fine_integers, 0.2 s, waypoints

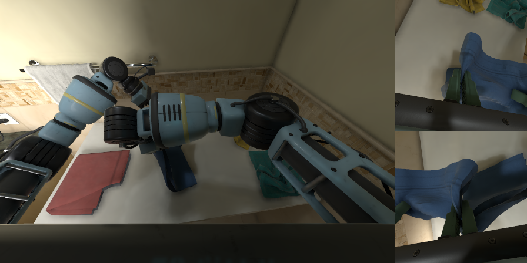R 452 133 1044, 55 -14 -83, -82 -28 -50, 6. L 585 155 1075, 11 -54 -84, -97 -24 3, 6. Base. Head 0 46. Camera 129 -1 1416, 70 0 -72, 0 -100 0
45157,13299,104387,-21992,17250,-7927,621,58544,15494,107487,21296,-16505,6071,555,0,0,0,-10,8011

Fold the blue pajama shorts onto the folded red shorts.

45103,13387,104426,-21992,17265,-7922,421,58526,15582,107521,21293,-16501,6091,713,-208,793,-38,-9,8021
